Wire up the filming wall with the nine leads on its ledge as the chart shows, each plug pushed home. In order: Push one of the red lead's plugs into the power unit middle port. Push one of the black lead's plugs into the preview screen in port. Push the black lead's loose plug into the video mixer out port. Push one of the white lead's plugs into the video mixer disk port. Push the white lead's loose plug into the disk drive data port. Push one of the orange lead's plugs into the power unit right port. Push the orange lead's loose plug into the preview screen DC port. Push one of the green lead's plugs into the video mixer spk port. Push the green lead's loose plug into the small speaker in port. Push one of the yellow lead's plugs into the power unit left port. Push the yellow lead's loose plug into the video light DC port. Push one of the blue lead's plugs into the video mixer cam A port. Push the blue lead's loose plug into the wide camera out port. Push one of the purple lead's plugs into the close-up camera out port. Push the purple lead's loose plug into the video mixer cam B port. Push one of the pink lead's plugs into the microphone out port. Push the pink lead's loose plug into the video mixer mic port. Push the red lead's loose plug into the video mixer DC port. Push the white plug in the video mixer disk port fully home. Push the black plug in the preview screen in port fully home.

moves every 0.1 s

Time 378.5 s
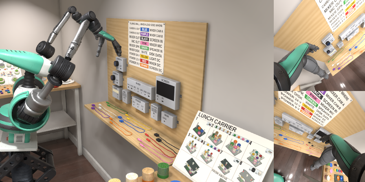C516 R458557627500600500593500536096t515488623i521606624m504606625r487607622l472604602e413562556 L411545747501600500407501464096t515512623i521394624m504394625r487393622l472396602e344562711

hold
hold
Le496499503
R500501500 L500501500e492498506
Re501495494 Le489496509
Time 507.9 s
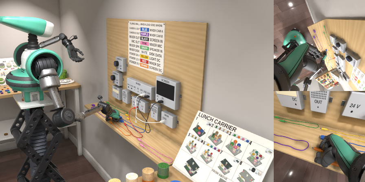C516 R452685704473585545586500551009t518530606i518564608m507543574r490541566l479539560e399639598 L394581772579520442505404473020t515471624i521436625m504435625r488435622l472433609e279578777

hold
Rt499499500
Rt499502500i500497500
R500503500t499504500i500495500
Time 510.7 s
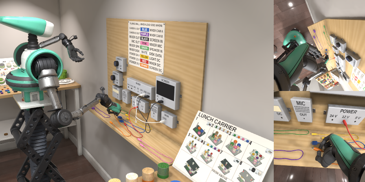C516 R457671698481585550596507526000t518535606i519556608m507545563r490543556l478542551e394640599 L394581772579520442505404473020t515471624i521436625m504435625r488435622l472433609e279578777

R512493486499519504500t503517490i503485491
R511493486499519505500t503519488i504483488
R512493486499518505500t503521487i505481487
R512493486500518504500t503523484i505479484
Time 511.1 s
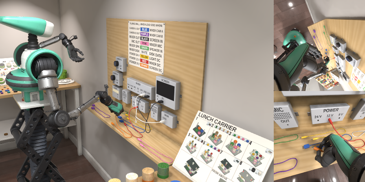C516 R463668693489584552599514498000t519536606i519556608m507545563r490543556l478542551e390642603 L394581772579520442505404473020t515471624i521436625m504435625r488435622l472433609e279578777

R512492486501519504500t503523485
R512493486501519504500
R512493487500518504500
R512493487501519504500t503521486i505480486m500500499e501502512
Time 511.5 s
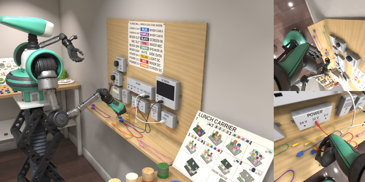C516 R468665687499584555594519472000t519536606i519556608m507545563r490543556l478542551e388644608 L394581772579520442505404473020t515471624i521436625m504435625r488435622l472433609e279578777

R512493486501519504500i505480485
R512493486502519504500e507499507
R512493486502518504500t502517489i504484489r499501499l500500499e511497502
R512493486502518504500t501513492i503488492m500500499e510498505
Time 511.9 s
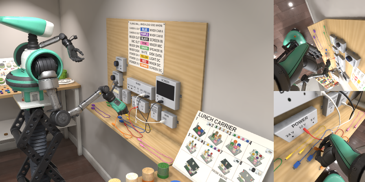C516 R474662681510582556581526448000t519536606i519556608m507545562r490543556l478542551e391644611 L394581772579520442505404473020t515471624i521436625m504435625r488435622l472433609e279578777

R512492486503519504500t501510494i502490494e506500511
R512492487503519504500e509499508
R512492487503519503500m500500501e513496503
R513493486503518503500e511497505
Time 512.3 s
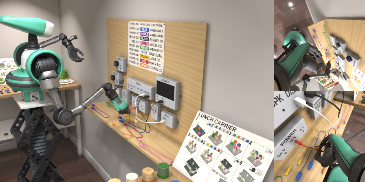C516 R480659676521581555562533429000t519535606i519556608m507545562r489543555l478542550e395643614 L394582772579520442505404473020t515471624i521436625m504435625r488435622l472433609e279578777

R513494487503518503500e509498510
R515495490503517502500e513496508
R521499496503515501500e520493506
R527503503502511501500e522491511
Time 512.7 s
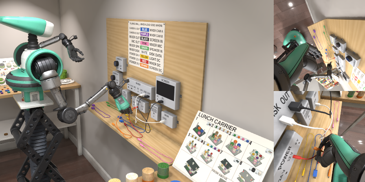C516 R487657672532579552542538418000t519535606i519556608m507545562r489543555l478542550e400641617 L394581772579520442505404473020t515471624i521436625m504435625r488435622l472433609e279578777

R528507509501506501500
R524507511t501513493i503488492l501500501
R514505508t501515491i503486490
Rt502517490i504484489
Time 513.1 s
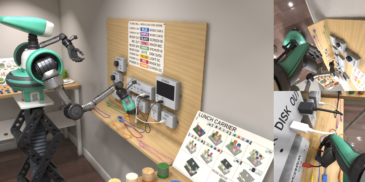C516 R497660675533579551537539416000t519535606i519556608m507545562r489544555l478542551e407638623 L394582772579520442505404473020t515471624i521436625m504435625r488435622l472433609e279578777

hold
Rt501513493i503488492m500500499l500500499
Rt501510495i502490494
hold
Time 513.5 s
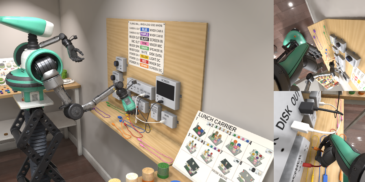C516 R497660675534579551537539416000t519535606i519556608m507545562r489544555l478542550e407638623 L394581772579520442505404473020t515471624i521436625m504435625r488435622l472433609e279578777

R500501500m500500501
hold
hold
hold
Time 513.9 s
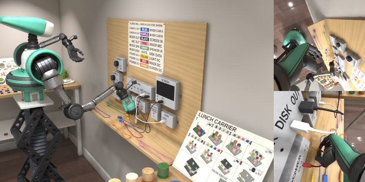C516 R497660675534579551538539416000t519535606i519556608m507545563r489544555l478542550e407638623 L394581772579520442505404473020t515471624i521436625m504435625r488435622l472433609e279578777

R501499501500498500500
R502499502500496499500
R502499502500496499500
R501500501500496500500
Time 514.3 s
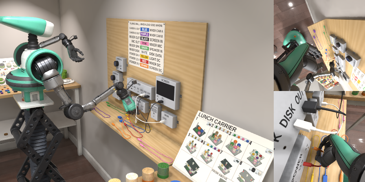C516 R497660676532579553542539418000t519535606i519556608m507545563r489544555l478542550e407638622 L394582772579520442505404473020t515471624i521436625m504435625r488435622l472433609e279578777

R502499501501496500500
R502499501501495500500
R502499501500495499500
R502499501500496499500
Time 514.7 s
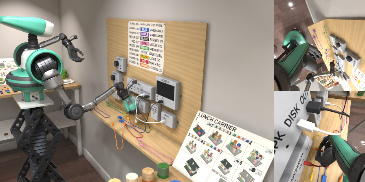C516 R498660677528578555548539421000t519535606i519556608m507545563r489544555l478542550e407638621 L394581772579520442505404473020t515471624i521436625m504435625r488435622l472433609e279578777

R502499501501496500500
R502499501501496500500
R502499502500496499500
R502499502500497499500
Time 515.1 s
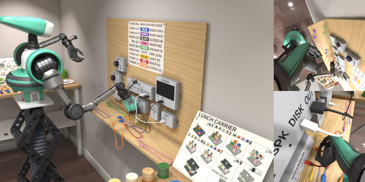C516 R499660678526578558552539424000t519535606i519556608m507545563r489544555l478542550e408638620 L394581772579520442505404473020t515471624i521436625m504435625r488435622l472433609e279578777

R504499502500498500500
R505500502
R503500502
hold
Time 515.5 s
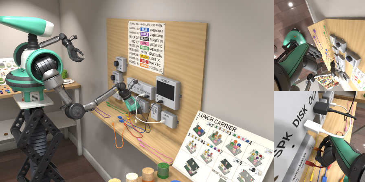C516 R500660678525578558553539425000t518535606i519556608m507545563r489544555l478542550e409637621 L394581772579520442505404473020t515471624i521436625m504435625r488435622l472433609e279578777

Rt501513493i503487492l500500501
Rt501515491i503485490
Rt502518489i504483488
R501499501t502521487i504481486l501500500
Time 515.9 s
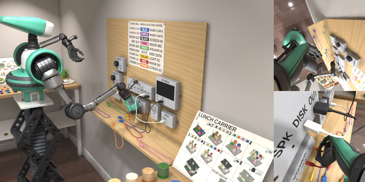C516 R500660678525578558553539425000t518535606i519556608m507545563r489544555l477542551e409637621 L394581772579520442505404473020t515471624i521436625m504435625r488435622l472433609e279578777

R501497501t503523485i505479484
R502496502
R503495502i505479483
R504494502
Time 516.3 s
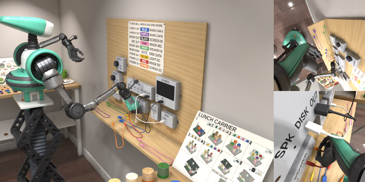C516 R500659678525578558553539425000t518536606i518556608m507545563r489544555l478542550e409637621 L394581772579520442505404473020t515471624i521436625m504435625r488435622l472433609e279578777

R504495503
R505496504500501500500
R506496506500502500500
R506496506500502500500
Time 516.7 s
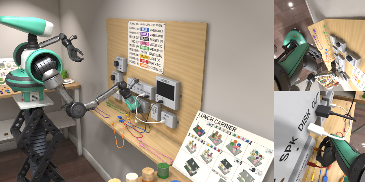C516 R501658679525578557551539423000t517536606i518556608m507545563r489544555l478542550e411636622 L393581771579520442505404473020t515471624i521436625m504435625r488435622l472433609e279578777

R507497506500502500500
R508497507500502500500
R508497507
R507498506
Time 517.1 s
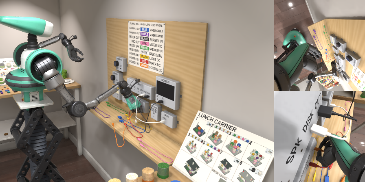C516 R502658679526579556548539422000t516536606i518557608m507545563r489544555l478542550e412635624 L393581771579520442505404473020t515471624i521436625m504435625r488435622l472433609e279578777

hold
hold
hold
R505498504501496498500
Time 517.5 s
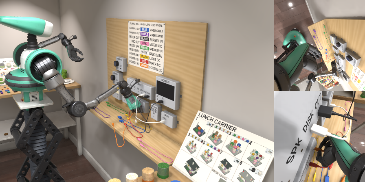C516 R502658680526579556549539422000t516536606i518557608m507545563r489544555l478542550e412635625 L393581771579520442505404473020t515471624i521436625m504435625r488435622l472433609e279578777

R503498502502493497500
R500499501502492497500
R498499500501493497500
R498499501501495498500
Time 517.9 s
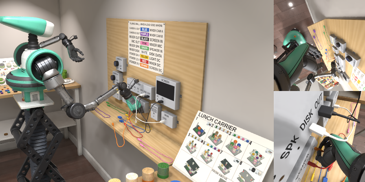C516 R502658679523577560557539428000t518536606i518557609m507545563r489544555l478542550e410636621 L394582772579520442505404473020t515471624i521436625m504435625r488435622l472433609e279578777

hold
hold
R499499500500500500500
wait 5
R499499500t502522485
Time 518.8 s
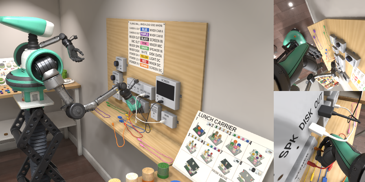C516 R502658679523577560558539429000t518536606i518557609m507545563r489544555l478542550e410637620 L394582772579520442505404473020t515471624i521436625m504435625r488435622l472433609e279578777

hold
Rt502521486i505479483
Rt501511494i503488493
R498498501t500499500i500499500
R498498501500499499500i500501500
Rt500498500i500502500
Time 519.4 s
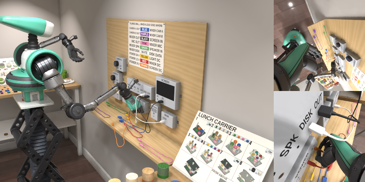C516 R501658679523576560558539429002t518535606i518558609m507545563r489544555l478542550e410637620 L394581772579520442505404473020t515471624i521436625m504435625r488435622l472433609e279578777

Rt500498500
Rt500496501i500503499
Rt499495500i499507499m500499505r500499502l500499501
Rt499497500i499506499m500499506r500498506l501498505
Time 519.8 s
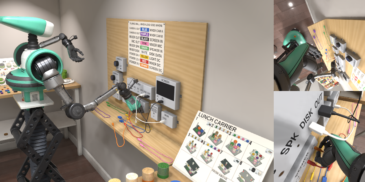C516 R501658680523576560559539429007t518531607i518562608m507545564r489543556l478542551e409637620 L394582772579520442505404473020t515471624i521436625m504435625r488435622l472433609e279578777

Ri500503500m500500506r500498504l501498504
Rm499500506r500498506l501499506
Ri500499500m499499505r500499505
Rm500499504r500499505l500500504
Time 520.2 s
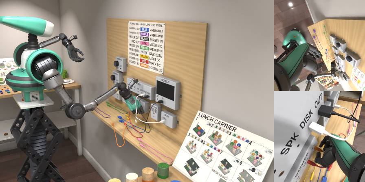C516 R501658679523576560559539429010t517530607i518565608m506544572r490540563l478540557e409637620 L394581772579520442505404473020t515471624i521436625m504435625r488435622l472433609e279578777

Rm500500502r500500502
Rr500500501
R497496496
R493490491
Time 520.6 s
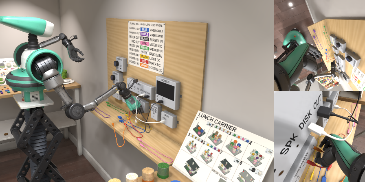C516 R501657678523576560559539429009t517530607i518565608m506544574r490540566l478540559e409637620 L394582772579520442505404473020t515471624i521436625m504435625r488435622l472433609e279578777

R486485483499496499500
R478482476497491498500
R471481471495487496500
R467481470494485495500
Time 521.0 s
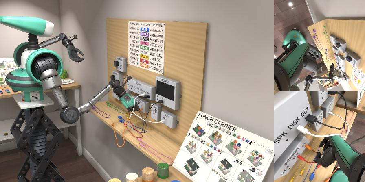C516 R491650668518578559570532436009t517530607i518565608m506544574r490540566l478540559e404639609 L394582772579520442505404473020t515471624i521436625m504435625r488435622l472433609e279578777

R464488480494484495500e478500461
R461500496494483495500
R460513510494483494500
R460521519495483494500
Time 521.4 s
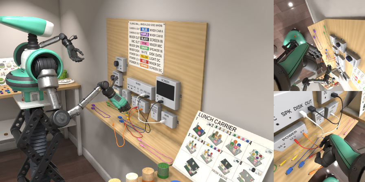C516 R474651667511582556585521452009t517530607i518565608m506544574r490540566l478540559e394639595 L394581772579520442505404473020t515471624i521436625m504435625r488435622l472433609e279578777

R460524523496483494500
R460525524496483494500
R464526522497484493500e481497484
R470527519497485493500e486495485
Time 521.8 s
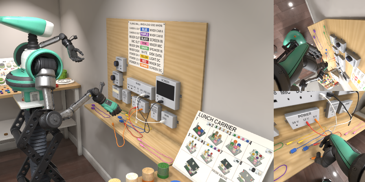C516 R458662676507584554596510473009t517530607i518565608m506544574r490540566l478540559e384639589 L394582772579520442505404473020t515471624i521436625m504435625r488435622l472433609e279578777

R479528514498486494500e491495487
R489529510498488495500e495495490
R497530505499489495500
R503528503499491495500
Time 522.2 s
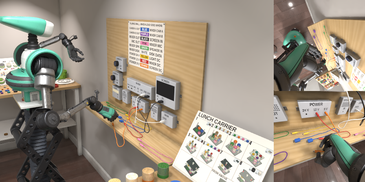C516 R454674679504585552600501490009t517530607i518565608m506544574r490540566l478540559e382637584 L394581772579520442505404473020t515471624i521436625m504435625r488435622l472433609e279578777

R503521501500494497500
hold
R500501499500499500500
hold
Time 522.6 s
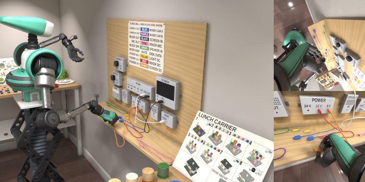C516 R454678680503585553600499494009t517530607i518565608m506544574r490540566l478540559e382636583 L394582772579520442505404473020t515471624i521436625m504435625r488435622l472433609e279578777

hold
hold
hold
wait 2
R502502500500497500500
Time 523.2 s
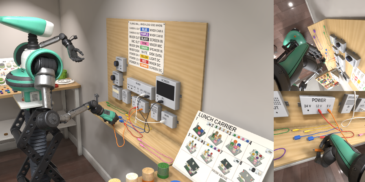C516 R454678680503585552600500494009t517530607i518565608m506544574r490540566l478540559e382636583 L394581772579520442505404473020t515471624i521436625m504435625r488435622l472433609e279578777

R503505500500494500500
R504506500500492500500
R504505500500492501500
R504505500500492501500
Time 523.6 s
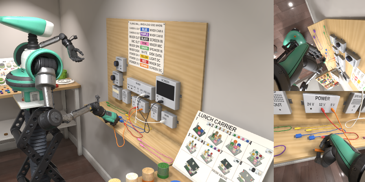C516 R456680680498585552600500505009t517530607i518565608m506544574r490540566l478540559e387634581 L394581772579520442505404473020t515471624i521436625m504435625r488435622l472433609e279578777

R504505499500492500500
R504505499500492500500
R503507499500493500500
R502509499500495500500
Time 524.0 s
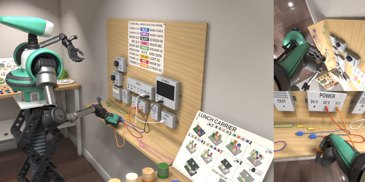C516 R457682680492585552599500515009t517530607i518565608m506544574r490540566l478540559e393630578 L394581772579520442505404473020t515471624i521436625m504435625r488435622l472433609e279578777

R501510499
R500506500
hold
hold
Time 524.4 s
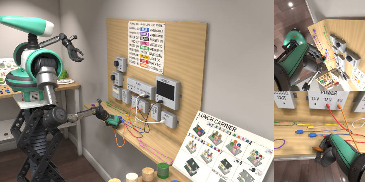C516 R457685680491585552598500518009t517530606i518565608m506544574r490540566l478540559e394630578 L394581772579520442505404473020t515471624i521436625m504435625r488435622l472433609e279578777

hold
R500503500t500504500i500495500
hold
Rt500504500i501495500
Ri501495500
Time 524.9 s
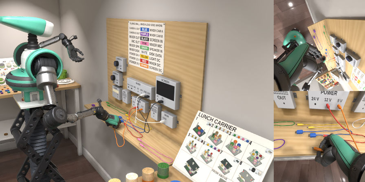C516 R457685680491585552598500518003t518534606i518560608m506544574r490540566l478540559e394630578 L393581772579520442505404473020t515471624i521436625m504435625r488435622l472433609e279578777

R499503500i501495500
Rt500502500i500498500
Rt500507497i501492496m500500499r500500499l501500499
R499502500t501516491i503484490m500500497r500500497l501500498
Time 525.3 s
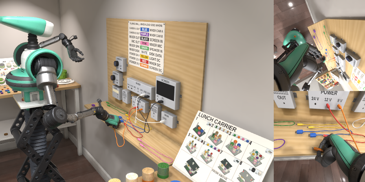C516 R457685680491585552598500518000t518535605i519557607m506544573r490540565l479540559e394630578 L393581772579520442505404473020t515471624i521436625m504435625r488435622l472433609e279578777

R499493500t503522486i505479485l501500497
R500482500i505479485m500500497r500500497
R501472500t502521487i504480486m500500497r500500497l501500498
R500470500t502517490i504483489m500500497l501500498
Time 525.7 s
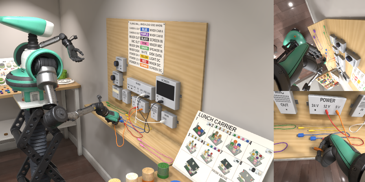C516 R457679680491585552598500518000t518536606i519556608m506544570r490540562l479540556e395629577 L394582772579520442505404473020t515471624i521436625m504435625r488435622l472433609e279578777

R499480500t501512493i503487492m500500497r500500497l500500498
Rt501510495i502489494m500500497l500500498
Rm500500497r500501497l500500498
Rt501510494m500500497r500501497l500501498
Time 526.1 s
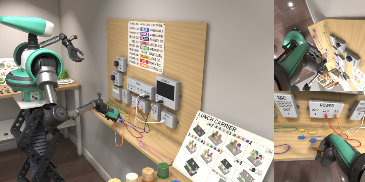C516 R457674680491585552598500518000t518536606i519556608m506544565r490540558l479540553e396628576 L394581772579520442505404473020t515471624i521436625m504435625r488435622l472433609e279578777

R502498499
R508492492500505500500m500501498r500501499l500501499e501497497
R514484485500511499500e498499497
R520479480499515499500
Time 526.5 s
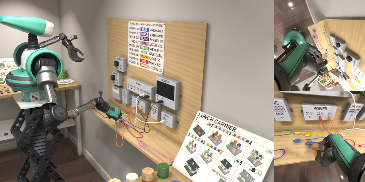C516 R460671676495585552599500510000t518535606i519556608m506545563r490541557l478541552e395627575 L394582772579520442505404473020t515471624i521436625m504435625r488435622l472433609e279578777

R523476477499517499500t501512494i502489493r500501499l500501499
R525474476499518499500t502514492i503486491
R525474475499519498500t502516490i503484489r500501499
R525473475499519498500t502518488i503482487
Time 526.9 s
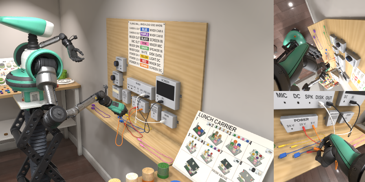C516 R473659665512586550598497481000t518536606i519556608m506545563r490542556l478542551e394628575 L394581772579520442505404473020t515471624i521436625m504435625r488435622l472433609e279578777

R525474475499519499500t503521487i504481486e506503507
R525474476499519499500t503522485i505479484e510502509
R526473476498519499500e513502511
R526473476498519499500e515502512
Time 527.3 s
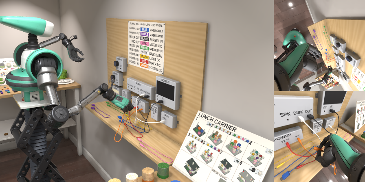C516 R484648655526586543589496455000t518536606i519556608m506545563r490543556l478542551e397629579 L394581772579520442505404473020t515471624i521436625m504435625r488435622l472433609e279578777

R526474476498519499500e517502513
R525474475498519499500e519501514
R525474475498519499500e522498514
R525474476498518499500t503520486i505480485
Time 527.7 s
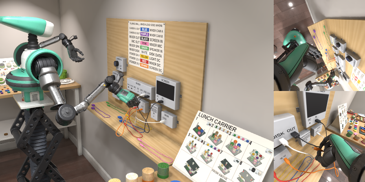C516 R496637644538587532574493433000t518536606i519556608m506545563r490543556l478542551e405630585 L394582772579520442505404473020t515471624i521436625m504435625r488435622l472433609e279578777

R526474476498518499500t503521486
R526475477498518499500t502517489i504483488m500501499r499501499
R527477480498518500500t501513492i503486491m500501498l500500499
R531486489499514500500t501511494i502488493
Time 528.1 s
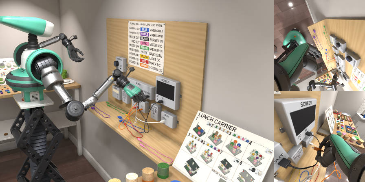C516 R506628636544587521557491418000t518536606i519556608m506546562r490543555l478542551e416627592 L394581772579520442505404473020t515471624i521436625m504435625r488435622l472433609e279578777

R533495499499510500500t501510495i502490494
R530503508t501511494i500488493m500500501l501500500
R524506511t502514491i499486491r500500501l501500501e513493515
R513506508500500499500t503517489i501484489e507496507
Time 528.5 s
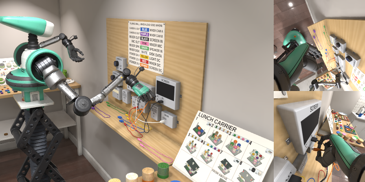C516 R519628638545588516549491413000t517535606i524555608m506546562r489543555l478542550e424623602 L394582772579520442505404473020t515471624i521436625m504435625r488435622l472433609e279578777

Rt504519488i499484488
hold
Rt503514492i502488492m500500499r500501499l500500499
Rt502510495i502491495
